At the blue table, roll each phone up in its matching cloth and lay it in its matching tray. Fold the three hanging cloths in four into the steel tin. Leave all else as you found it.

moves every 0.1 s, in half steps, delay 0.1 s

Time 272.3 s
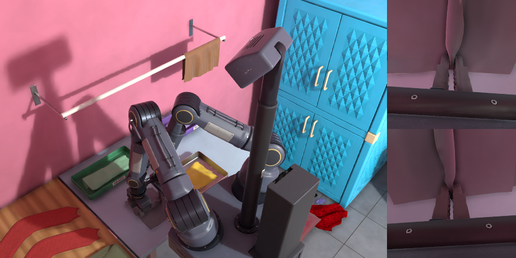C540 R472837526499600499435500576004e498705520 L450837507500600500565500424006e464701504

hold
hold
L501508498
hold
L501506498
hold
R504506501
hold
hold
R504508501
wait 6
R504506501
hold
R504508501 L501508498
hold
L501506498
hold
hold
hold
hold
R504506501
hold
R504508501
hold
hold
hold
L499508498
hold
hold
L501506498
hold
hold
hold
R504506501
hold
R504508501
hold
hold
hold
hold
L499508498
hold
hold
hold
R504504501 L501504498
R504500501501500498500 L502500499
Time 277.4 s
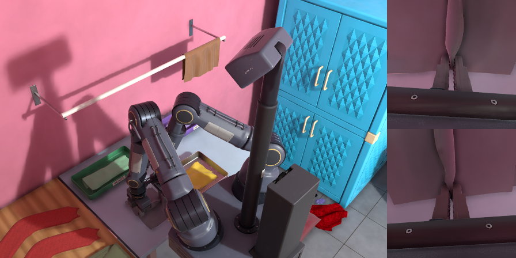C540 R472837526499600499435500576004e498705520 L450837507500600500565500424006e463701504

R504492501 L500490500
R504482499 L499480498501500502495
R502470499 L501470498
R502464499502500499500 L504466499
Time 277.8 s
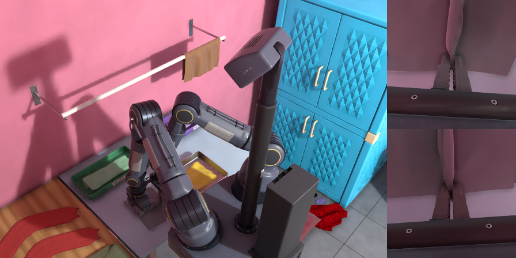C540 R472834527500600500435500576004e500702519 L450834507500600500565500424005e466698503

R502460499 L502462501
R502460499 L502460501498500501500
R504458501 L504458501
R503454503 L505454503
